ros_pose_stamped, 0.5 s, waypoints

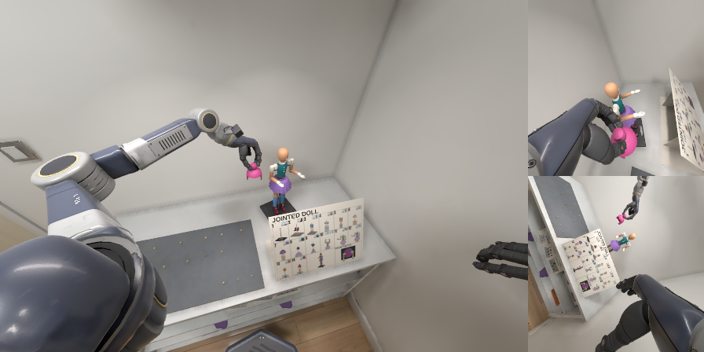R 358 -363 492, 30 -17 -94, 51 86 0, 96, tips 15 -12 123, 21 106 124, 4 106 125, -13 107 122, -28 104 102. L 573 253 429, -9 -28 -96, -95 32 0, 20, tips 15 -28 124, 24 -63 126, 7 -63 125, -10 -43 56, -22 -42 51. Base. Camera 110 30 844, 69 27 -68, 36 -93 0
right_pose: {position: {x: 0.3581, y: -0.3626, z: 0.4919}, orientation: {x: 0.258, y: 0.951, z: -0.044, w: 0.167}}
right_gripper: {position: 0.0960}
right_thumb: {thumb_x: 0.0150, thumb_y: -0.0121, thumb_z: 0.1231}
right_index: {index_x: 0.0211, index_y: 0.1057, index_z: 0.1242}
right_middle: {middle_x: 0.0040, middle_y: 0.1063, middle_z: 0.1253}
right_ring: {ring_x: -0.0125, ring_y: 0.1067, ring_z: 0.1216}
right_little: {little_x: -0.0281, little_y: 0.1044, little_z: 0.1022}
left_pose: {position: {x: 0.5726, y: 0.2526, z: 0.4292}, orientation: {x: 0.575, y: -0.805, z: 0.087, w: 0.118}}
left_gripper: {position: 0.0197}
left_thumb: {thumb_x: 0.0152, thumb_y: -0.0285, thumb_z: 0.1242}
left_index: {index_x: 0.0237, index_y: -0.0631, index_z: 0.1256}
left_middle: {middle_x: 0.0066, middle_y: -0.0634, middle_z: 0.1245}
left_ring: {ring_x: -0.0097, ring_y: -0.0425, ring_z: 0.0560}
left_little: {little_x: -0.0220, little_y: -0.0416, little_z: 0.0511}
base: {forward: 0.0000, left: 0.0000, turn_left: 0.000}

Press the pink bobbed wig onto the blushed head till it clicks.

right_pose: {position: {x: 0.3586, y: -0.3636, z: 0.4932}, orientation: {x: 0.258, y: 0.950, z: -0.044, w: 0.168}}
right_thumb: {thumb_x: 0.0149, thumb_y: -0.0120, thumb_z: 0.1231}
left_pose: {position: {x: 0.7071, y: 0.1890, z: 0.5017}, orientation: {x: 0.713, y: -0.685, z: 0.114, w: 0.098}}
left_gripper: {position: 0.0050}
left_thumb: {thumb_x: 0.0168, thumb_y: -0.0418, thumb_z: 0.1207}
left_index: {index_x: 0.0222, index_y: -0.0542, index_z: 0.1228}
left_middle: {middle_x: 0.0059, middle_y: -0.0590, middle_z: 0.1227}
left_ring: {ring_x: -0.0099, ring_y: -0.0420, ring_z: 0.0564}
left_little: {little_x: -0.0214, little_y: -0.0408, little_z: 0.0518}
base: {forward: -0.0001, left: 0.0001, turn_left: 0.000}
